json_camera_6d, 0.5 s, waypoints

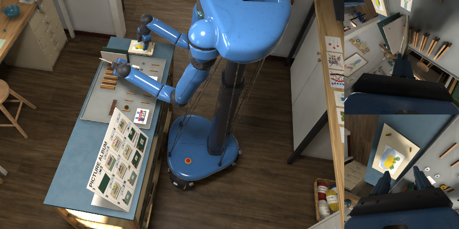R -191 -455 1975, -19 43 88, 52 81 -28, 62. L -326 -290 1785, -36 -28 89, -36 92 14, 3. Base. Camera 1510, 1 -54 -84
{"right": {"position": [-0.191, -0.455, 1.975], "rotation": [0.831, -0.405, 0.380, 0.522, 0.806, -0.281], "gripper": 0.062}, "left": {"position": [-0.326, -0.290, 1.785], "rotation": [0.858, 0.275, 0.435, -0.364, 0.921, 0.137], "gripper": 0.003}, "base": [0.000, 0.000, 0.000]}

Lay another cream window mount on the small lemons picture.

{"right": {"position": [-0.182, -0.414, 1.872], "rotation": [0.377, -0.741, 0.556, 0.854, 0.510, 0.102], "gripper": 0.062}, "left": {"position": [-0.291, -0.302, 1.777], "rotation": [0.846, 0.021, 0.533, -0.418, 0.647, 0.637], "gripper": 0.000}, "base": [0.000, 0.000, 0.000]}
